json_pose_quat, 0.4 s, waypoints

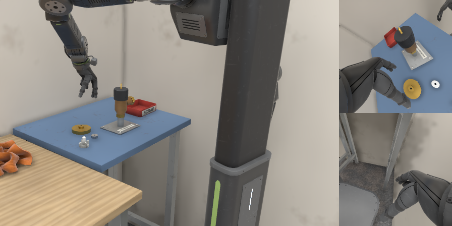R 106 -242 635, -7 36 -93, 98 -15 -13, 81, tips 13 -10 103, 18 89 104, 3 90 105, -11 90 102, -24 88 86. L 482 203 969, -10 25 -96, -39 88 27, 81, tips 13 8 104, 20 -87 105, 5 -87 105, -9 -34 55, -18 -33 49. Base. Camera -701 929 1402, 67 -66 -34, -69 -72 6
{"right": {"position": [0.106, -0.242, 0.635], "rotation": [0.165, -0.752, -0.632, -0.090], "gripper": 0.081, "thumb": [0.013, -0.010, 0.103], "index": [0.018, 0.089, 0.104], "middle": [0.003, 0.090, 0.105], "ring": [-0.011, 0.090, 0.102], "little": [-0.024, 0.088, 0.086]}, "left": {"position": [0.482, 0.203, 0.969], "rotation": [0.024, 0.206, -0.969, -0.134], "gripper": 0.081, "thumb": [0.013, 0.008, 0.104], "index": [0.020, -0.087, 0.105], "middle": [0.005, -0.087, 0.105], "ring": [-0.009, -0.034, 0.055], "little": [-0.018, -0.033, 0.049]}, "base": [0.000, 0.000, 0.000]}

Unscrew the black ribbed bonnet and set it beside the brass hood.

{"right": {"rotation": [0.165, -0.751, -0.633, -0.091]}, "left": {"position": [0.469, 0.172, 1.017], "rotation": [-0.039, -0.290, -0.948, -0.126]}}
